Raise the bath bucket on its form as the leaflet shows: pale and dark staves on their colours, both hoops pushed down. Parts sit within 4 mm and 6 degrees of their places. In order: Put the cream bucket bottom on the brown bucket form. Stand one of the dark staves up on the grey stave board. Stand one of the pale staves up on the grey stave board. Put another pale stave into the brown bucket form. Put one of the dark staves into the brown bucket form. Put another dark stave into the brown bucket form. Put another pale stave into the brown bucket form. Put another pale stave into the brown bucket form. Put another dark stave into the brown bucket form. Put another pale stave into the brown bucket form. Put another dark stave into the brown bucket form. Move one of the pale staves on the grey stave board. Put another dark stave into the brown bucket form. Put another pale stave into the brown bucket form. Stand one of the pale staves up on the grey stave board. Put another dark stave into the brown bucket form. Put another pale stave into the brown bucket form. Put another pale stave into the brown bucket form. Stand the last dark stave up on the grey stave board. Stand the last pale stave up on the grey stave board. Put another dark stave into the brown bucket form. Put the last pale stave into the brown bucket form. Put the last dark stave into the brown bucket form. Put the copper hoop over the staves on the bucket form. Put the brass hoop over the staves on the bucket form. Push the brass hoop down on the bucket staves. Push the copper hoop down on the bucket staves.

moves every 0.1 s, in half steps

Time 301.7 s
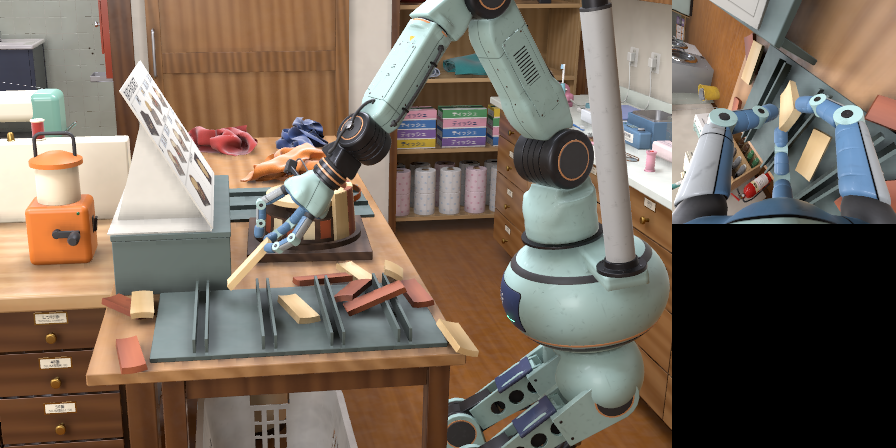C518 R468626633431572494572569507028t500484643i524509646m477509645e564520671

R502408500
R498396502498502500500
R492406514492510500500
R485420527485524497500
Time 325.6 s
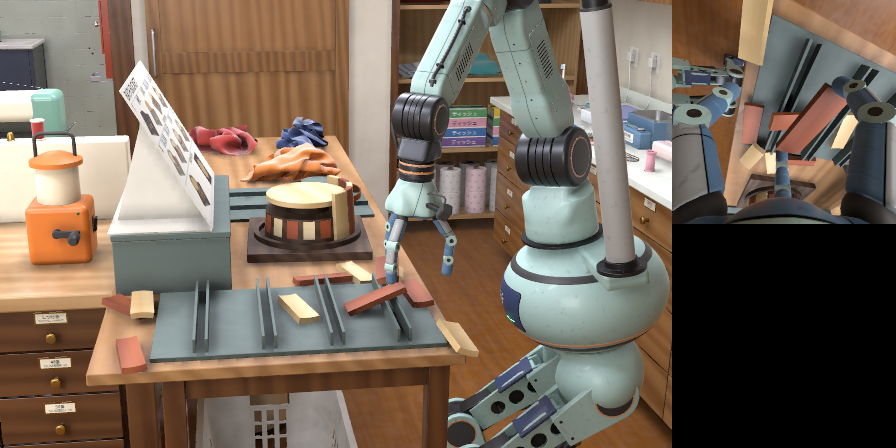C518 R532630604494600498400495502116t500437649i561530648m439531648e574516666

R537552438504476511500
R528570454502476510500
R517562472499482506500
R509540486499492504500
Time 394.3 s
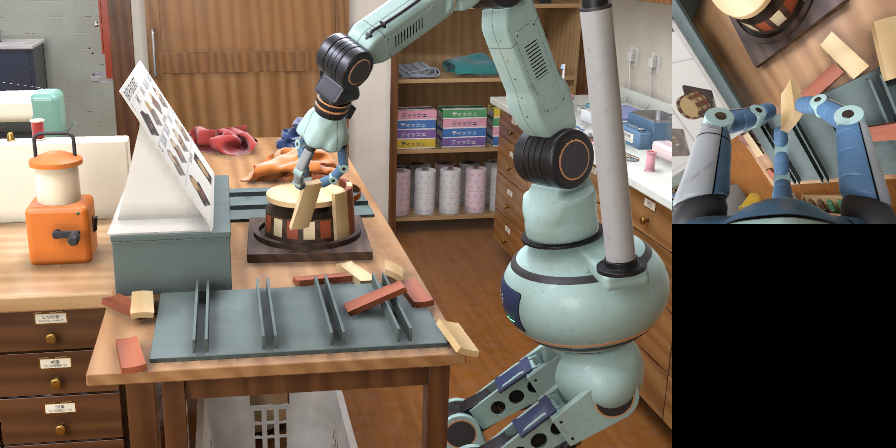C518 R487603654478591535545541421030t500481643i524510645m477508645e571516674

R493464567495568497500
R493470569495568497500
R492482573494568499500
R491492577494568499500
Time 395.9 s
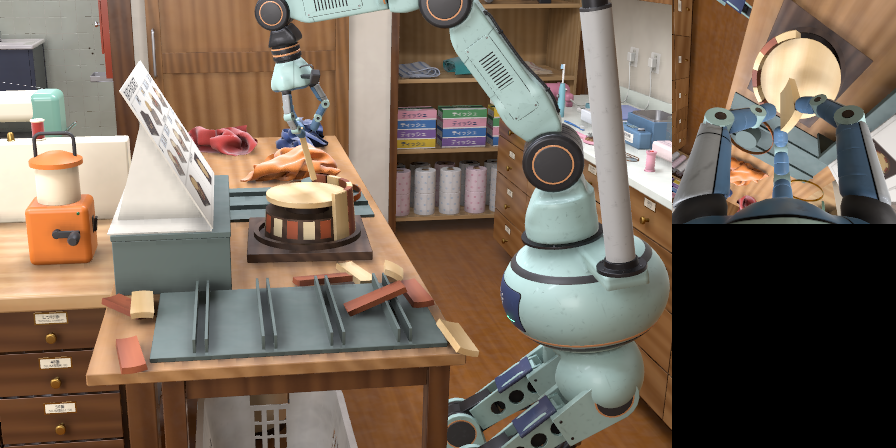C518 R483594720522598502402522498030t500481643i524510645m477508645e553525697

R497494580502568508500
R497496580503568506500
R497496576503568506500
R496500572503568507500
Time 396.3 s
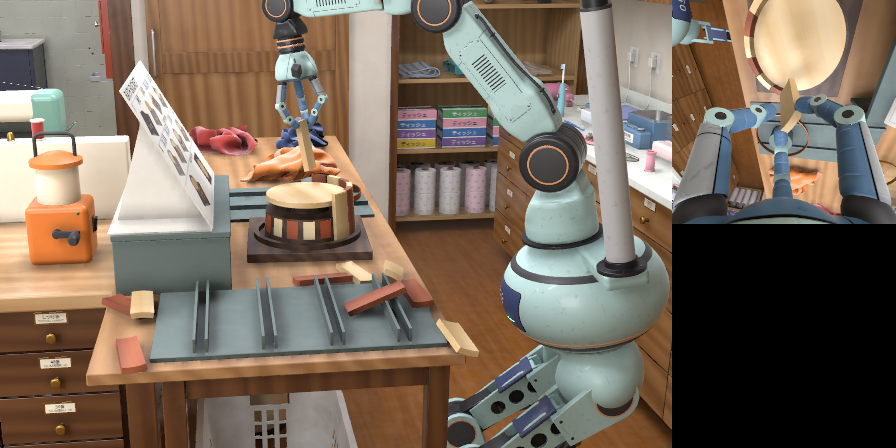C518 R482593737516598493414518548030t500481643i524510645m477508645e551529705

R496520554505566507500
R498544531505568505500
R500562512505568505500
R501572504507568505500
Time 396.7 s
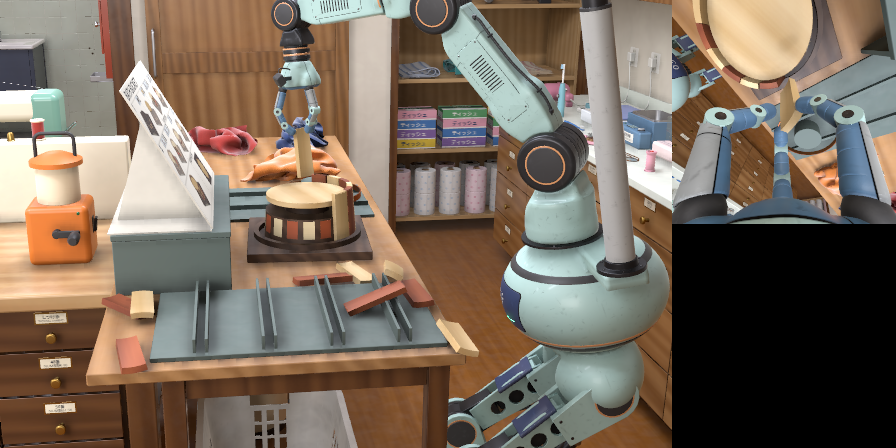C518 R481601745508599490449512585030t500481643i524510645m477508645e552529709

R500574500507564505500
R500570498507562503500
R502554498505546503500
R501536496504526501500
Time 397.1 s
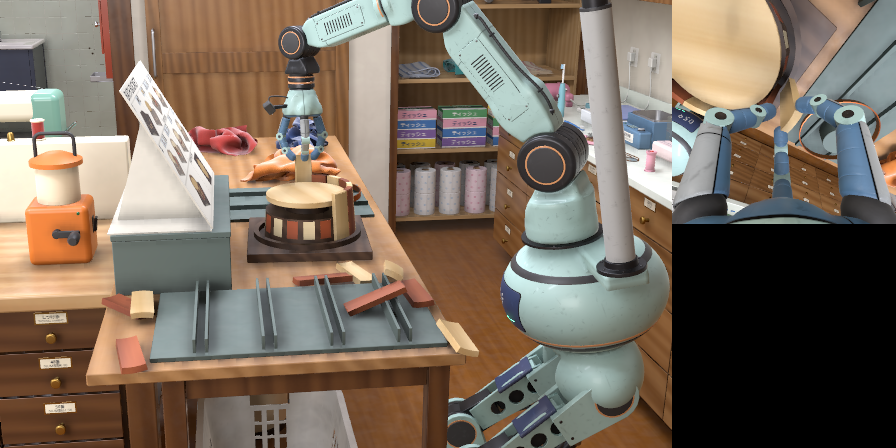C518 R481616745502600493489508599030t500481643i524510645m477508645e553528708

R501520496502512502500
R500510498
R500504500500500500500
hold
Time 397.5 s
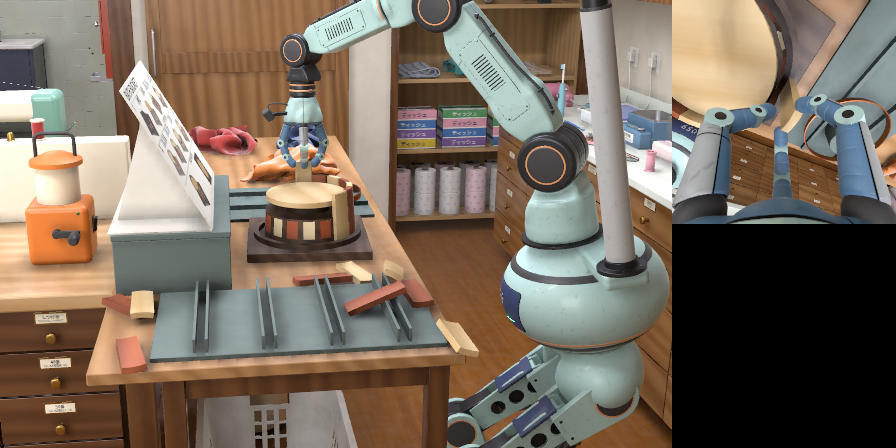C518 R482619745501600494494507600030t500481643i524510645m477508645e552528708

hold
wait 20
R500500498
R501502494502500500500
R500502490
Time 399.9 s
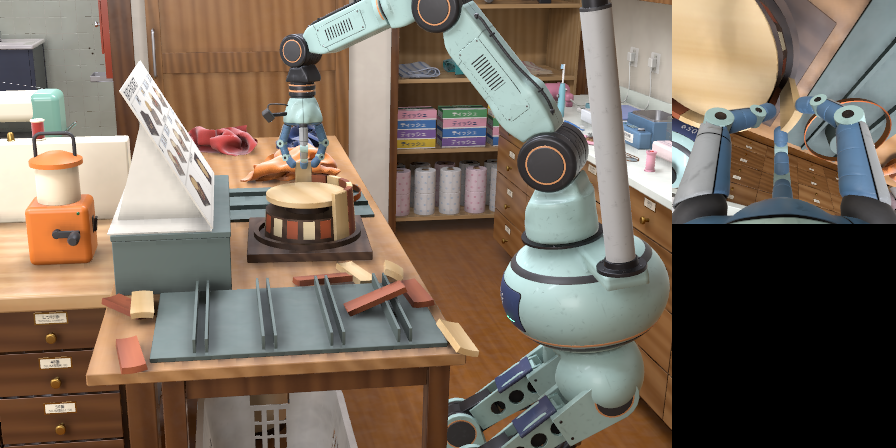C518 R482619744502600494494506600030t500481643i524510645m477508645e553528707

R500502490502500502500
R500504490
R500504490502500500500
R500506492
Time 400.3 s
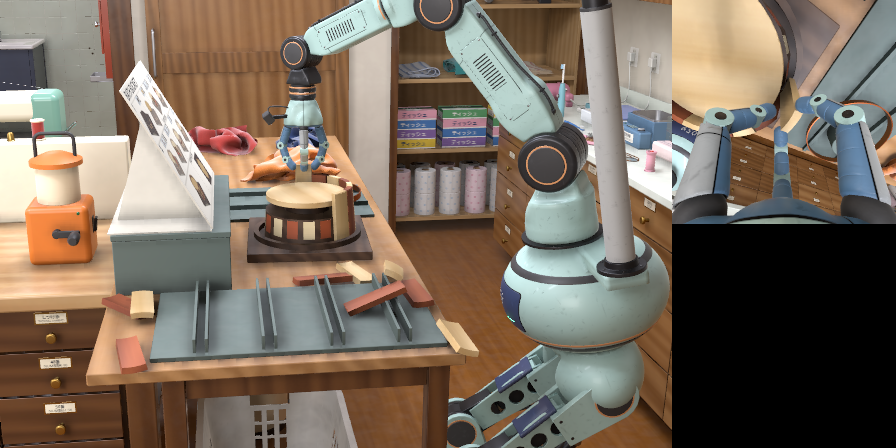C518 R482620742501600496494505600030t500481643i524510645m477508645e553527706

R501506494
R502508498
R500510500
R500510500
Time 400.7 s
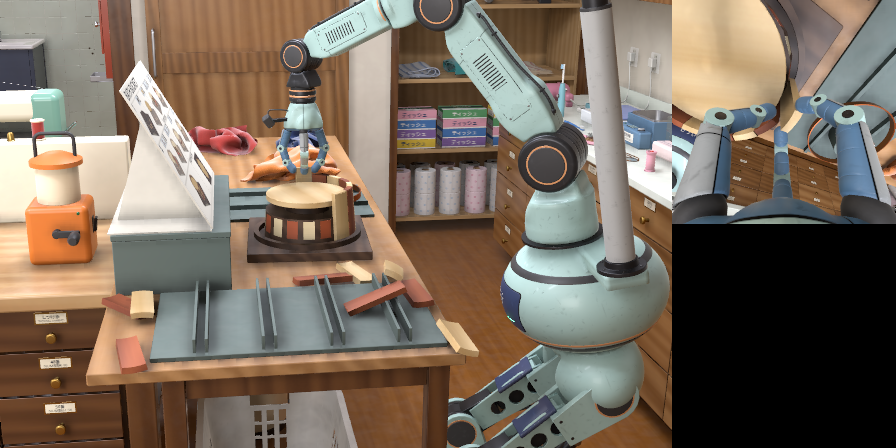C518 R482621741501600496494504600030t500481643i524510645m477508645e553527706

R502508500
R502508500
R502508500
R500506502
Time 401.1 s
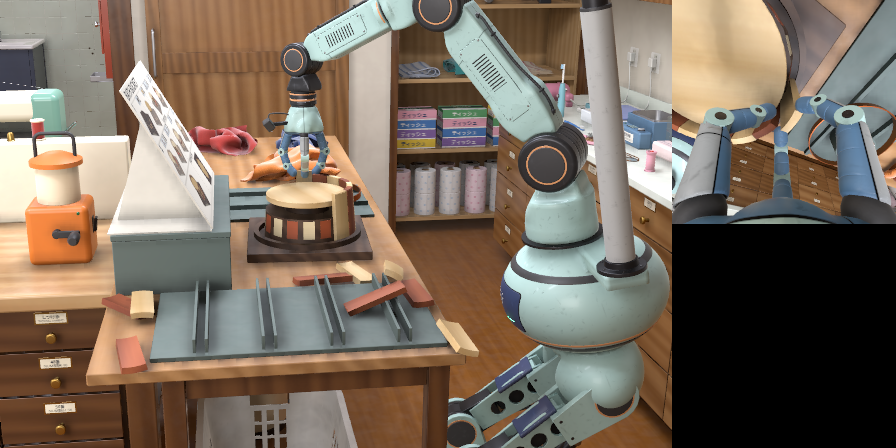C518 R482623741502600496494504600030t500481643i524510645m477508645e553528706

R500506502
R500506500
R500506500
hold
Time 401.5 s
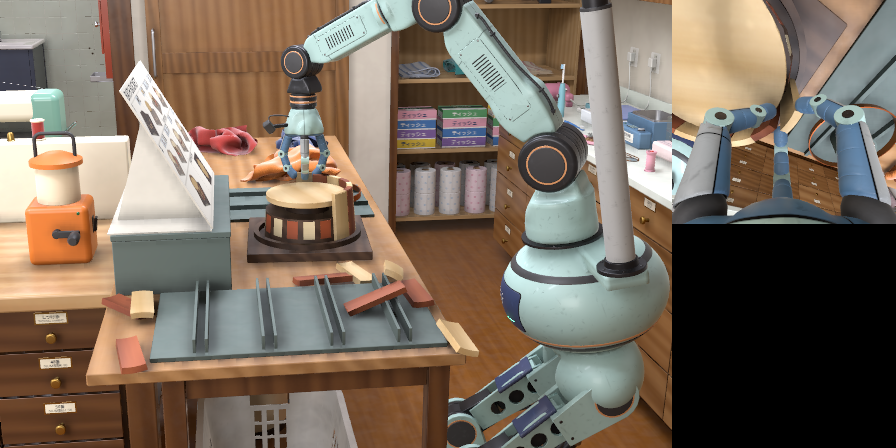C518 R482624741501600496494504600029t500481643i524509645m477508645e552528706

R500500500
Ri489498497
hold
hold
R500500500
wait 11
R501500496
R501500494t500502500i486496495m513496495
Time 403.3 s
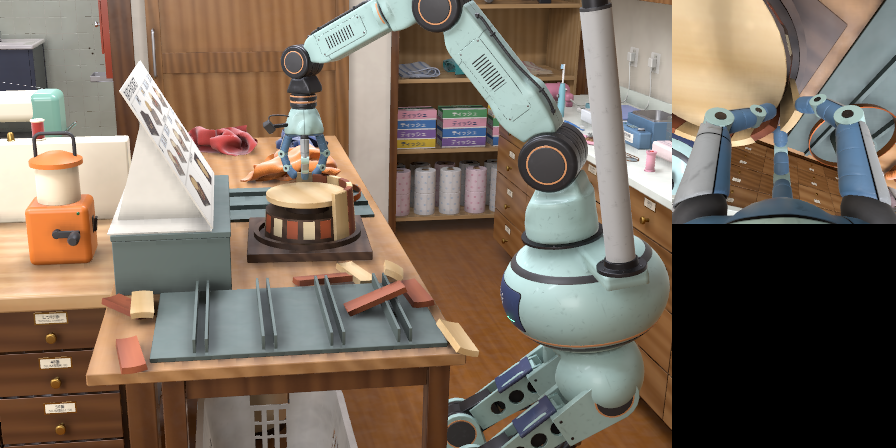C518 R482624741501600496494504600030t500481643i524509645m477508645e552528706

R501500494t500498501i491498497m508499497
R501500494t500489503i500504500m499504500
R501500494t500484503i506507501m493508501
Rt500486502i507508501m493508501
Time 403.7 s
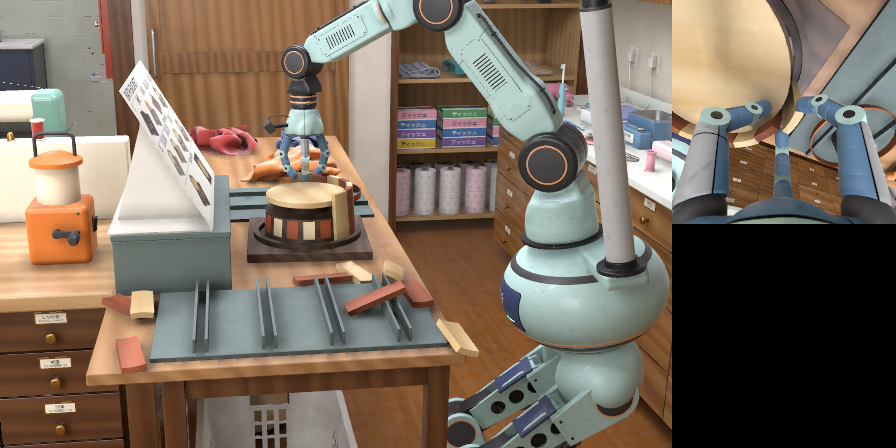C518 R482624740501600496494504600040t500472645i525512646m475512646e553527705

Ri506507501m493507501
R500500500t500497501i503503501m497503501
R500494500
R500484500
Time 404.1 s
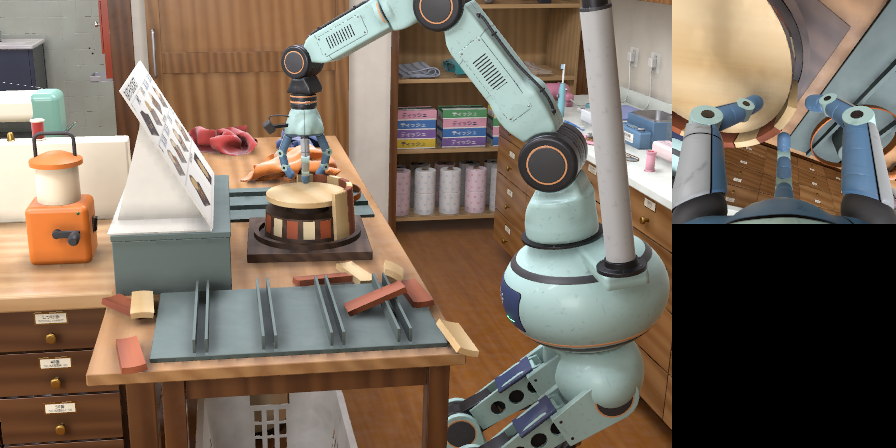C518 R482624739501600496494504600055t500465647i531518647m469518647e553527705

R500472500m501500500
R502464498500496500500t500494500i505503500m495503500
R506464476500482502500t500491500i507504500m493504500
R513468451501464504500m493504500
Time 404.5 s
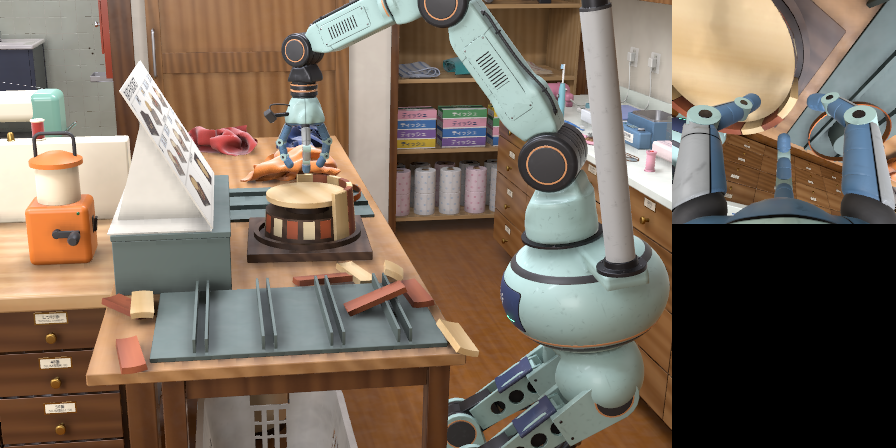C518 R483617738501600496488504599064t500460647i534520647m466520647e556525703

R520476423499446504500
R525482408499434504500i502501500
R527484399497428507500
R527486397495428507500
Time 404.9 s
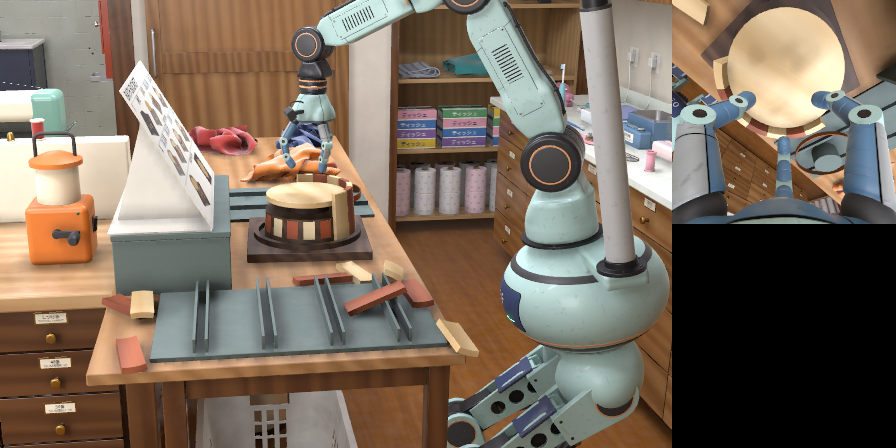C518 R488612719498600495445503583072t500456647i538522647m462522647e565518695

R527490397495428505500
R526494395494426503500
R526498395492426502500
R526500395492426502500
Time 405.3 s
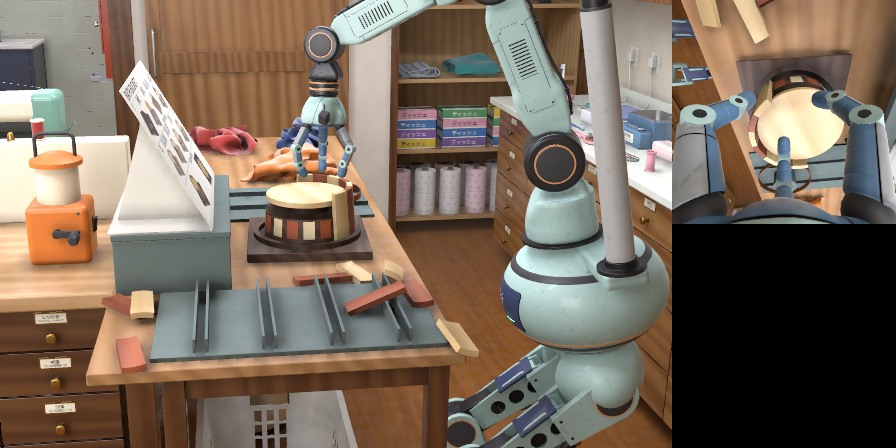C518 R493611696499600491409503542072t500456647i538522647m462522647e573514689

R526500393492426502500
R526500393490426500500
R526500393490426500500
R526502395492426500500
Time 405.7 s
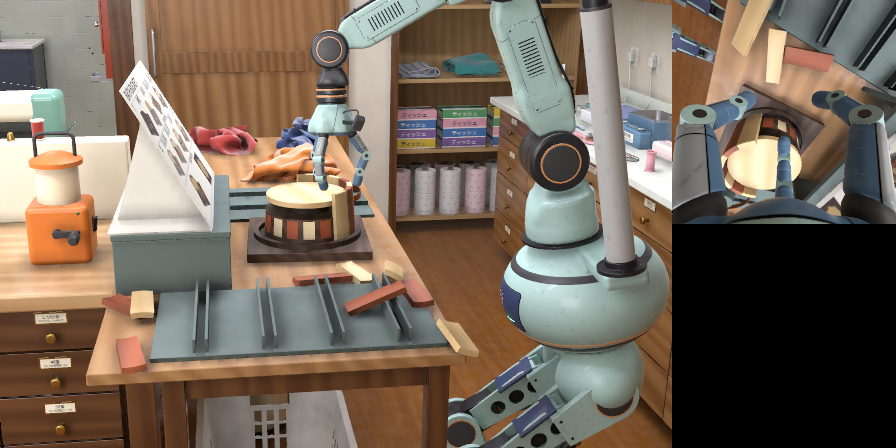C518 R499611672504599486401502487072t500456647i538522647m462522647e576513685

R526502393491426498500
R524502393491426496500
R524510395491426494500
R523522400493426493500
